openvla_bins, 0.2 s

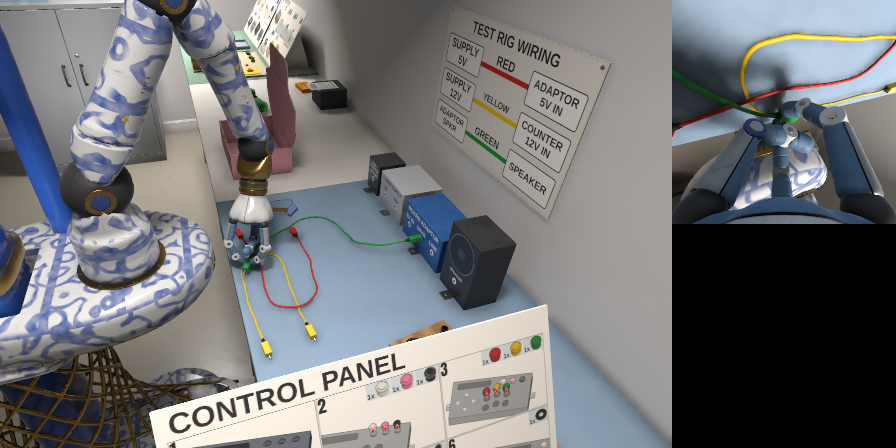R -191 80 959, -11 97 22, -12 21 -97, 15, tips 0 24 113, 11 -1 142, -12 0 142. Base. Camera 669, 4 -80 -60

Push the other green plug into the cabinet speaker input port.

132 107 112 128 125 125 34 128 128 128 128 128 128 128 128 128 128 128 128
